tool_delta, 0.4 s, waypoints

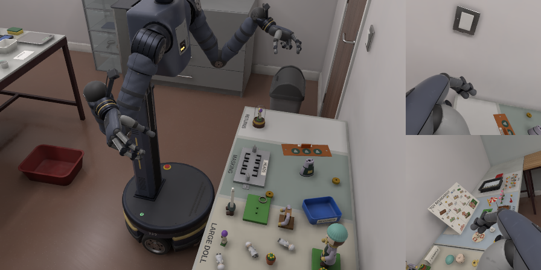R -158 617 761, 86 47 -21, -20 -7 -98, 81, tips 15 -2 124, 23 93 125, 6 96 125, -10 40 66, -21 39 60. L 368 667 1465, 6 59 -81, -100 4 -4, 80, tips 15 2 124, 23 -92 126, 6 -96 125, -10 -40 66, -22 -39 60. Base. Camera 986, 0 61 79, 100 0 0

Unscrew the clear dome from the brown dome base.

R508454586529498483491t500504500i501499500m500495500r501500500l500501500 L501514516459488534486t500492500i500505500m501506500r500500500l500500500 B500500500
